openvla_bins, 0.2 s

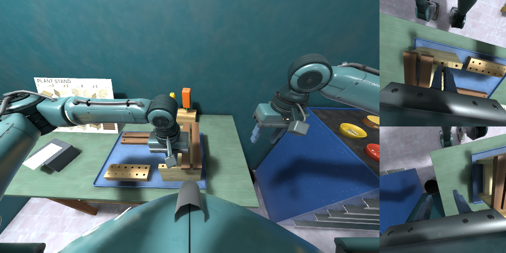R 236 39 404, -1 70 71, -100 -2 0, 50. L -58 113 437, 1 70 71, -100 -1 2, 6. Base. Head 0 45. Camera 560, 0 -71 -71

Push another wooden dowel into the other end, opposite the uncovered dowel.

128 128 128 128 128 128 116 129 129 129 128 128 128 0 128 128 128 128 128
